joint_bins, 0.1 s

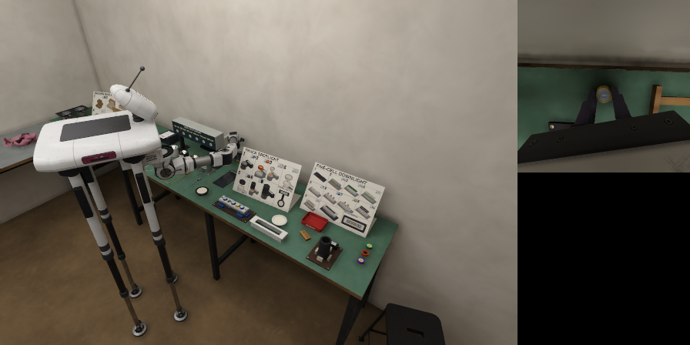R joints 2 85 -96 69 -98 72 -155, 802 371 23, 16 14 -98, 69 -72 1, 27. Torso joints 674. Base. Camera 165 -1467 1247, 33 75 -57, 91 -40 0

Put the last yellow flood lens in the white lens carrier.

128 130 129 129 129 130 128 0 128 128 128 128
